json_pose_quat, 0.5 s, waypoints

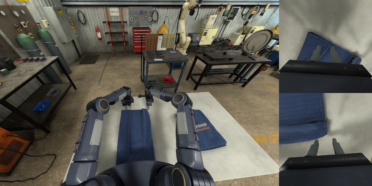R 642 -155 864, 0 0 -100, 100 -8 0, 43. L 647 43 867, 0 0 -100, 36 -93 0, 30. Base. Camera 58 -9 1607, 73 -7 -68, -10 -99 0
{"right": {"position": [0.642, -0.155, 0.864], "rotation": [0.001, -0.735, -0.678, -0.002], "gripper": 0.043}, "left": {"position": [0.647, 0.043, 0.867], "rotation": [0.002, -0.983, -0.183, -0.001], "gripper": 0.030}, "base": [0.000, 0.000, 0.000]}

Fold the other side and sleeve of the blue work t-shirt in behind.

{"right": {"position": [0.643, -0.142, 0.863], "rotation": [-0.001, -0.722, -0.692, -0.004]}, "left": {"position": [0.647, 0.063, 0.867], "rotation": [0.002, -0.938, -0.347, 0.000], "gripper": 0.036}}
